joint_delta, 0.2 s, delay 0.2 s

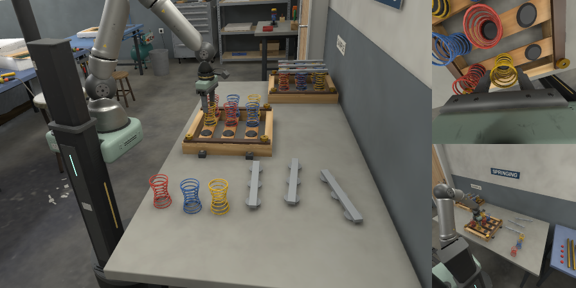R joints 42 19 -19 123 10 39 23, 256 -347 129, 1 0 -100, -100 1 -1, 55. Torso joints 489. Base. Camera -841 -911 628, 79 39 -48, 41 -91 -6

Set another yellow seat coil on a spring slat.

R500501500501501498499518 B500500500
